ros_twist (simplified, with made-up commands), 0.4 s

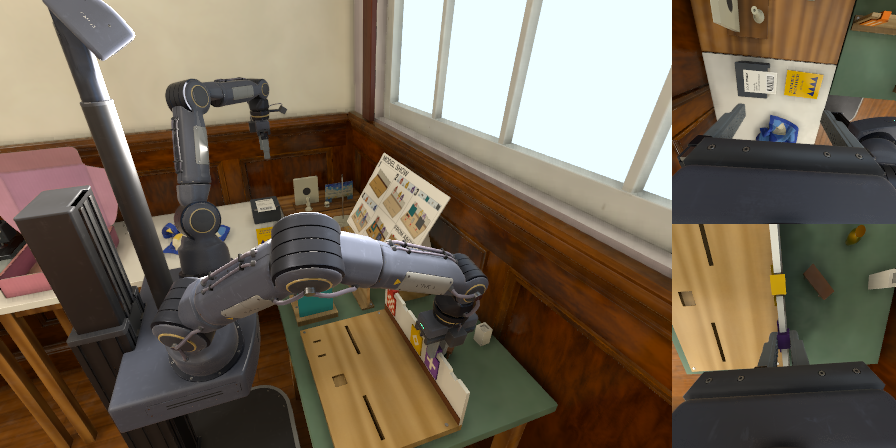R 540 -323 103, -1 15 -99, 100 0 -1, 16. L 312 559 323, 0 0 -100, 0 -100 0, 110. Base. Camera 190 -758 719, 25 83 -49, 95 -31 -3

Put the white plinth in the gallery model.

right_twist: {linear: {x: 0.000, y: 0.002, z: -0.002}, angular: {x: 0.00, y: 0.00, z: 0.00}}
right_gripper: {position: 0.028}
left_twist: {linear: {x: 0.000, y: 0.000, z: 0.000}, angular: {x: 0.00, y: 0.00, z: 0.00}}
left_gripper: {position: 0.110}
cmd_vel: {linear: {x: 0.000, y: 0.000}, angular: {z: 0.000}}
